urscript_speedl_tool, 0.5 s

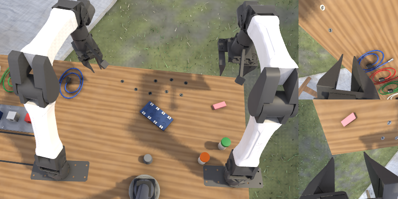R 285 741 459, -2 100 6, -100 -2 7, 75. L -209 760 498, 3 100 -2, -85 2 -52, 26. Camera 868, -1 90 44, 100 2 0

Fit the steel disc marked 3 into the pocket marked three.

speedl(in_tool([0.000, 0.000, 0.000, 0.00, 0.00, 0.00]), a=5) # right
rq_move(0) # right
speedl(in_tool([0.045, -0.086, 0.044, -0.02, 0.00, -0.64]), a=5) # left
rq_move(166) # left
